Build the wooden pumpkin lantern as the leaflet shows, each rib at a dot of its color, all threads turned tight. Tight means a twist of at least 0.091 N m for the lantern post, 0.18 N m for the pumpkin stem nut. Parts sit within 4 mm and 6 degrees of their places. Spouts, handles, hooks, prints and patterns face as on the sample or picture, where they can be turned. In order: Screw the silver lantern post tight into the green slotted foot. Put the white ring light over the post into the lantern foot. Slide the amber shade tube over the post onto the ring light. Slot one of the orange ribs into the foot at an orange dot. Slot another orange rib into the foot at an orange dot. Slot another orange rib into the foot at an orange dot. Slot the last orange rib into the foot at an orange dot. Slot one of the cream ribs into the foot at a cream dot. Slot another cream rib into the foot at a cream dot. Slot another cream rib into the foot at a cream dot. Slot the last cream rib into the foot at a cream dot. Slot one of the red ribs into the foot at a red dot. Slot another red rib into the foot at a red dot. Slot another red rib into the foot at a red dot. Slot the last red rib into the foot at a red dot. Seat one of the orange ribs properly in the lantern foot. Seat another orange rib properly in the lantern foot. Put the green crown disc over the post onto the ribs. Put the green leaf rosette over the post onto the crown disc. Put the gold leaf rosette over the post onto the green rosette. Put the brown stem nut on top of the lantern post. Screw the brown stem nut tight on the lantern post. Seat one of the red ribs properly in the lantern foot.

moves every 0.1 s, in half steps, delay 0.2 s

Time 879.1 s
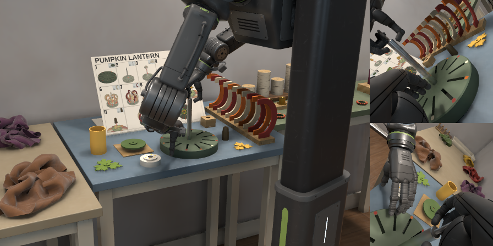C520 R505629643501600499406501466015t514520591i515559592m506536563r492534555l482533550e586551682 L495654615510595528467530410081t513511603i518410604m503410605r489410602l476412586e488587516

Li496501500m502544465r502553464l506551489
Lm501527463r502538456l505546465
Ll504524460
Rm499500500 Ll501504475
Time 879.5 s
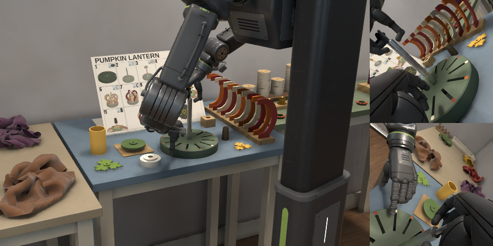C520 R505629643501600499406501466015t514520591i515559592m506537562r492534555l482533550e586551682 L495654615510595528467530410065t513511603i514411604m504454587r490453592l478443590e488587516

Lm500500496l500499491
Lr500499496
R502496499 L501496498t500498501i500501501
R502476499 L487480496492500500500l500500499
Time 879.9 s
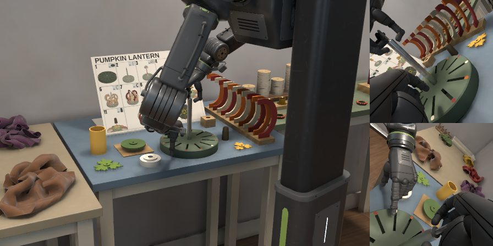C520 R505629643501600499406501466015t514520591i515559592m505537562r492534555l482533550e586551682 L495654615510595528467530410061t513511603i513411604m505464563r492467559l482467552e488587516

R502448501 L469458493484502497500
R507418510500502500500 L445440490472502496500
R514398525500506500500e528436525 L423438486464504494500
R525392551500512500500m501500500e549426527 L409470484459502492500
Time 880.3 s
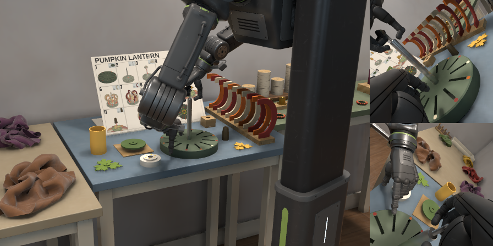C520 R505626643501600499406501466015t514520591i515559592m505537562r492534555l482533550e586550683 L493651614510596525467527410059t513509604i513412604m505463562r492466555l482467550e486586516

R534394577500518500500e566420525 L403514482456502494500
R542396593500522500500e577418520 L423548486464502494500
R546398601500524500500 L448558491476502497500
R547398603500524500500 L474546495486502498500
